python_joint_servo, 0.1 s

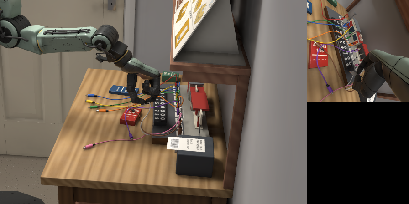R joints 27 5 97 15 -62 -59, 586 -213 118, 14 -38 -91, 93 37 -2, 0, tips 22 42 129, 25 64 131, 8 54 76, -13 52 67. Torso joints 794. Camera 402 -1720 866, 12 89 -44, 99 -11 5
arm.servo_j([0.471, 0.080, 1.694, 0.262, -1.079, -1.032])
arm.gripper.move(0.000)
arm.move_thumb(0.022, 0.042, 0.129)
arm.move_index(0.025, 0.064, 0.131)
arm.move_middle(0.008, 0.054, 0.076)
arm.move_ring(-0.013, 0.052, 0.067)
torso.move(0.794)

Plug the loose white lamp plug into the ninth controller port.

arm.servo_j([0.333, 0.059, 1.697, -0.006, -0.916, -0.834])
arm.move_thumb(0.023, 0.050, 0.125)
arm.move_index(0.026, 0.057, 0.127)
